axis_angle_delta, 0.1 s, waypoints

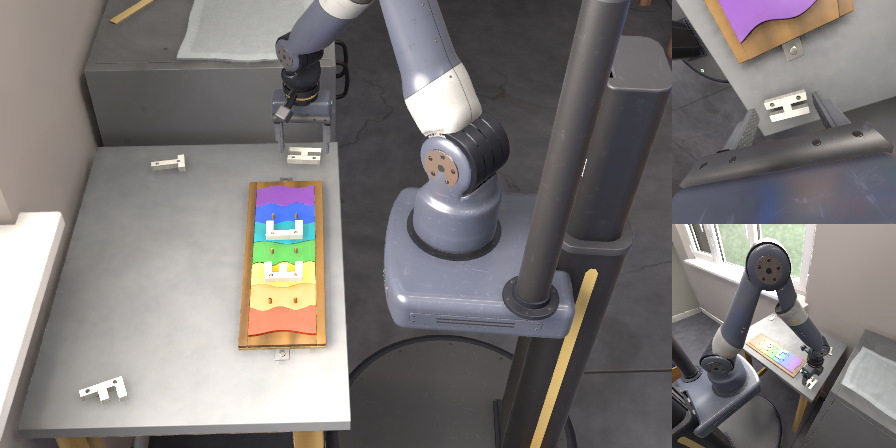R 353 -234 894, 0 1 -100, 100 3 0, 79. Base. Camera 174 1019 1921, 7 -71 -70, -100 -9 0

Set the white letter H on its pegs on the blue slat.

position: 0.1 -0.1 -2.4; rotation: -0.75 -0.32 0.58 0.3
base: 0.0 0.0 0.0
